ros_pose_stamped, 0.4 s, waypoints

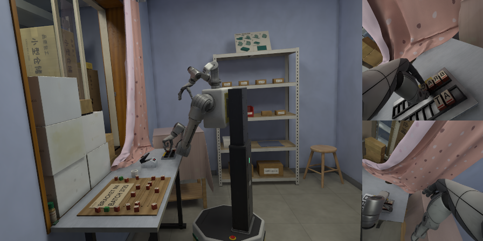R 406 -242 483, 0 0 -100, 100 0 0, 104, tips 9 -10 133, 25 112 135, 7 113 135, -11 113 131. L 536 -74 44, 3 0 -100, -95 -31 -2, 7, tips 16 -34 134, 16 -68 135, 7 -48 68, -11 -47 60. Base. Camera -474 1725 598, 43 -89 -14, -90 -42 -7
right_pose: {position: {x: 0.4063, y: -0.2418, z: 0.4834}, orientation: {x: -0.707, y: -0.707, z: 0.001, w: 0.000}}
right_gripper: {position: 0.1037}
right_thumb: {thumb_x: 0.0088, thumb_y: -0.0100, thumb_z: 0.1331}
right_index: {index_x: 0.0249, index_y: 0.1123, index_z: 0.1349}
right_middle: {middle_x: 0.0065, middle_y: 0.1127, middle_z: 0.1353}
right_ring: {ring_x: -0.0114, ring_y: 0.1131, ring_z: 0.1313}
left_pose: {position: {x: 0.5360, y: -0.0736, z: 0.0444}, orientation: {x: -0.810, y: 0.586, z: -0.012, w: 0.006}}
left_gripper: {position: 0.0074}
left_thumb: {thumb_x: 0.0159, thumb_y: -0.0344, thumb_z: 0.1341}
left_index: {index_x: 0.0165, index_y: -0.0678, index_z: 0.1349}
left_middle: {middle_x: 0.0075, middle_y: -0.0482, middle_z: 0.0681}
left_ring: {ring_x: -0.0106, ring_y: -0.0467, ring_z: 0.0604}
base: {forward: 0.0000, left: 0.0000, turn_left: 0.000}

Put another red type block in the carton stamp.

right_pose: {position: {x: 0.4065, y: -0.2419, z: 0.4833}, orientation: {x: -0.707, y: -0.707, z: 0.001, w: 0.001}}
right_thumb: {thumb_x: 0.0088, thumb_y: -0.0099, thumb_z: 0.1331}
left_pose: {position: {x: 0.5364, y: -0.0740, z: 0.0443}, orientation: {x: -0.810, y: 0.587, z: -0.013, w: 0.006}}
left_gripper: {position: 0.0079}
left_thumb: {thumb_x: 0.0159, thumb_y: -0.0333, thumb_z: 0.1341}
left_index: {index_x: 0.0164, index_y: -0.0686, index_z: 0.1347}
left_middle: {middle_x: 0.0074, middle_y: -0.0477, middle_z: 0.0686}
left_ring: {ring_x: -0.0106, ring_y: -0.0461, ring_z: 0.0605}
base: {forward: 0.0001, left: 0.0000, turn_left: 0.000}
